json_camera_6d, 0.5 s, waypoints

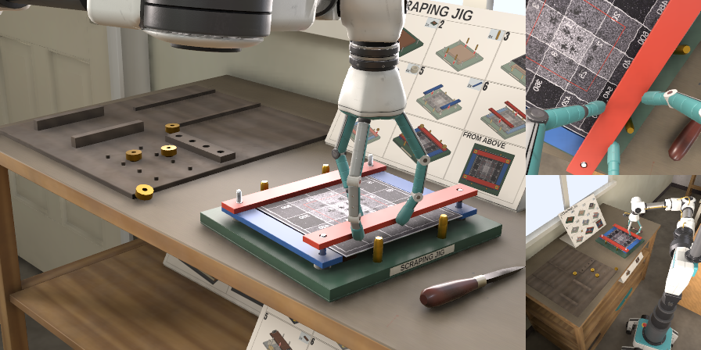R 137 55 1089, 1 93 37, 61 29 -74, 56, tips 0 -17 202, 36 23 201, -37 22 200. Base. Camera 508, 0 -93 -36
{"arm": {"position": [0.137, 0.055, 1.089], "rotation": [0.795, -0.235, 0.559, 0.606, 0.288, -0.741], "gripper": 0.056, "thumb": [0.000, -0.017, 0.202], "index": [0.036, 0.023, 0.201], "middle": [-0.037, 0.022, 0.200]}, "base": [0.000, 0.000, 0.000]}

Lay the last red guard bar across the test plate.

{"arm": {"position": [0.137, 0.067, 1.093], "rotation": [0.795, -0.236, 0.559, 0.606, 0.289, -0.741], "gripper": 0.041, "thumb": [0.000, 0.001, 0.196], "index": [0.034, 0.010, 0.199], "middle": [-0.035, 0.009, 0.199]}, "base": [0.000, 0.000, 0.000]}
